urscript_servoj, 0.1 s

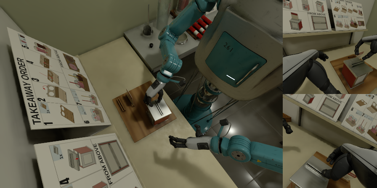R joints 26 24 -44 116 9 -81 65, 457 -95 190, 8 26 -96, 99 -16 3, 29, tips 16 24 125, 21 68 126, 4 68 125. L joints 77 52 -109 107 43 -13 88, 446 104 204, -15 -65 -75, -98 20 2, 96, tips 16 21 118, 21 -114 119, 4 -115 120. Torso joints 455. Base. Camera 671 111 883, -24 -37 -90, -81 58 -2
servoj([0.4518, 0.4271, -0.7623, 2.0169, 0.1515, -1.4223, 1.1295]) # right
rq_move(179) # right
set_thumb([0.016, 0.024, 0.125]) # right
set_index([0.021, 0.068, 0.126]) # right
set_middle([0.004, 0.068, 0.125]) # right
servoj([1.3515, 0.9143, -1.9044, 1.8703, 0.7590, -0.2301, 1.5319]) # left
rq_move(0) # left
set_thumb([0.016, 0.021, 0.118]) # left
set_index([0.021, -0.114, 0.119]) # left
set_middle([0.004, -0.115, 0.120]) # left
set_torso([0.455])
set_base([0.000, 0.000, 0.0000])

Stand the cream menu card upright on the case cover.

servoj([0.4279, 0.5602, -0.6642, 1.9777, 0.3293, -1.2337, 1.0814]) # right
rq_move(176) # right
set_middle([0.004, 0.069, 0.125]) # right
servoj([1.3489, 0.9140, -1.9027, 1.8694, 0.7568, -0.2302, 1.5323]) # left
set_index([0.021, -0.115, 0.118]) # left
set_middle([0.004, -0.116, 0.120]) # left
set_base([0.000, 0.000, -0.0001])
